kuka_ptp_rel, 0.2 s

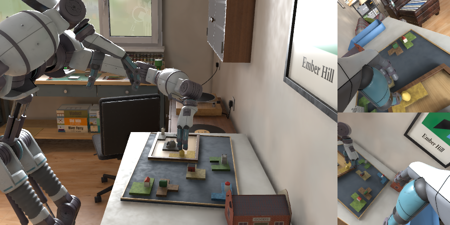R joints 95 82 -36 137 -89 88 -140, 483 -307 449, 0 0 -100, 97 25 0, 119, tips 21 -14 152, 30 130 154, 6 130 155. L joints 87 43 -73 98 95 -62 -42, 681 66 91, 1 -1 -100, -2 100 -1, 35, tips 22 -31 153, 34 -86 154, 9 -86 154. Torso joints 480. Camera 820 -1334 716, -14 94 -32, 99 15 1

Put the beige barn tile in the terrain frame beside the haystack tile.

R: PTP_REL {A1 -0.04, A2 -0.13, A3 -0.07, A4 0.04, A5 -0.12, A6 0.06, A7 0.10}
L: PTP_REL {A1 1.99, A2 -5.52, A3 -0.63, A4 -3.80, A5 -1.13, A6 -0.62, A7 2.62}
L: GRIP(36.0)
